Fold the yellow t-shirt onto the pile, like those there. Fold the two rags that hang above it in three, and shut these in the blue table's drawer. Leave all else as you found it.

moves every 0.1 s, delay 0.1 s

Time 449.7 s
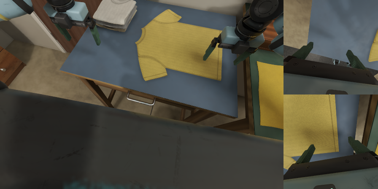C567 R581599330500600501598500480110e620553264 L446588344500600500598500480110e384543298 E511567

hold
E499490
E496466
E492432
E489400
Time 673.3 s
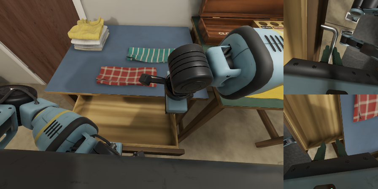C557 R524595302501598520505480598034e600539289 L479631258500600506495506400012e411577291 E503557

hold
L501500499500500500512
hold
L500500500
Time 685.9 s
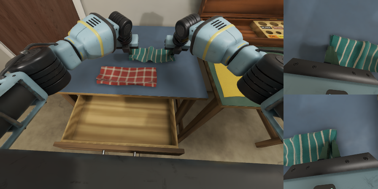C557 R542611388494591541600508498010e577555296 L487610390510591541599493492000e439556303 E503557

L493503501
L495503500
hold
hold
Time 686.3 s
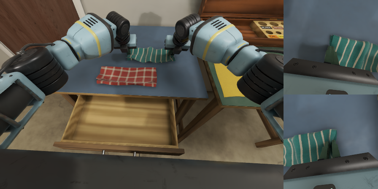C557 R542611388494591541600508498010e577555296 L485610391510591541599493492000e438556303 E503557

hold
L499499500500500501500
L499498499499499503507
L500495499499498504500
L502493499500498505513
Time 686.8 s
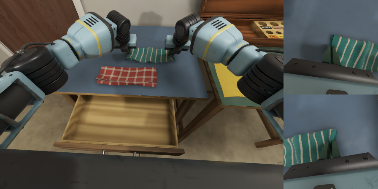C557 R542611388494591541600507498010e577555295 L485609390506591540600496494004e439555304 E503557

L503494498500498505500
L506497499499499503518
L508499500
L510500500500500500510
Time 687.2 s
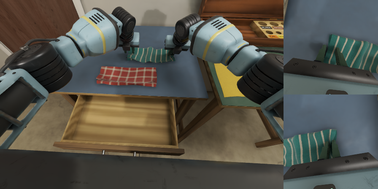C557 R542611388494591541600508498010e577555295 L488607389501592540600501495040e443553304 E503557

L506502501
L503504502
L502506502
L501507501
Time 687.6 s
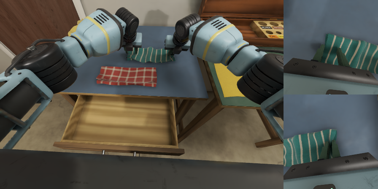C557 R542611388494591541600507498010e577555295 L489608390501592540600501495040e446554303 E503557

L500505501
hold
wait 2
L500502501
L500503501
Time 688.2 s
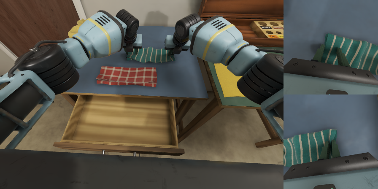C557 R542611388494591541600507498010e577555295 L489610390501592540600501495040e447554303 E503557

L500504502
L500504502
L500504502
L500505502
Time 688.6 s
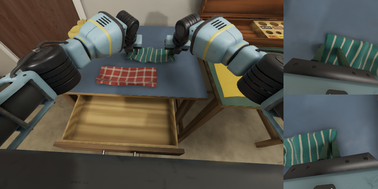C557 R542611388494591541600508498010e577555296 L489611390501591540600501495040e448554303 E503557

hold
hold
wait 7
L500505500500500500496
hold
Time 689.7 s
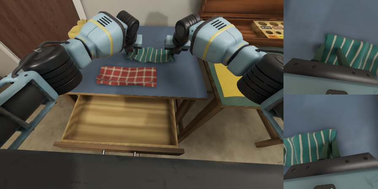C557 R542611388494591541600508498010e577555296 L489611391501591541600501495037e448554303 E503557

L501505500499500500495
hold
L502506500499500500494
L502505500
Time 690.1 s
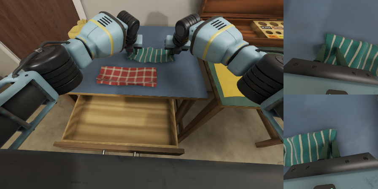C557 R542611388494591541600507498010e577555296 L490611391501591541600501495027e449554303 E503557

L502505500500500500495
L502505500
L502505500499500500495
hold
